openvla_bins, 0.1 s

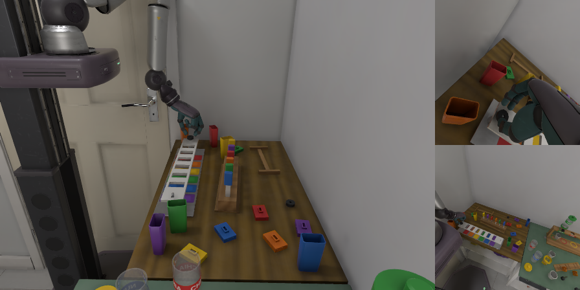R -108 -50 1079, -1 91 42, 100 0 2, 22, tips 15 31 123, 24 68 125, 6 68 125, -10 40 65, -22 39 59. Camera 493, 1 -91 -42

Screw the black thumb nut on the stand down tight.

128 128 127 128 94 112 76 128 128 128 128 128 128 128 128 128 128 128 128 128 128 128
